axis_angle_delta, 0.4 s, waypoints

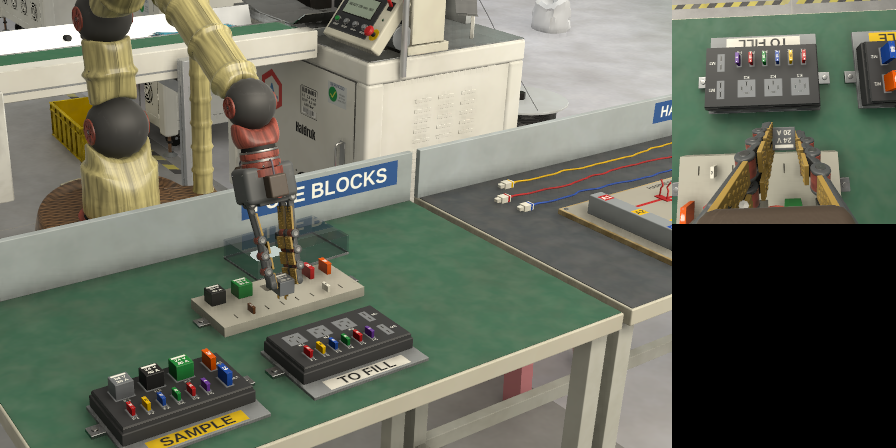R 636 158 103, 32 8 -94, 24 -97 0, 26. Base. Camera 2072 -308 848, -85 33 -40, 35 93 2

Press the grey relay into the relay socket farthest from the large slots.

position: 8.2 -0.9 -1.4; rotation: 0.02 -0.99 -0.13 0.7; gripper: 0.0
base: 0.0 0.0 0.0
